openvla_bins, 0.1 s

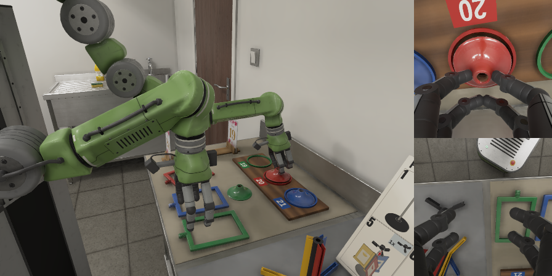R -30 156 567, 2 92 40, -30 -37 88, 71, tips 18 -44 147, 18 44 146, -18 43 146, -18 -44 146. L 281 108 963, 28 86 42, -16 -39 91, 22, tips 18 17 147, 18 -21 147, -18 -5 143, -18 6 143. Base. Camera 541, -2 -92 -40

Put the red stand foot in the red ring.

128 128 128 128 128 128 145 128 128 128 128 128 128 128 128 128 128 128 128 128 129 128 128 128 128 15 128 128 128 128 128 128 128 128 128 128 128 128 128 128 128
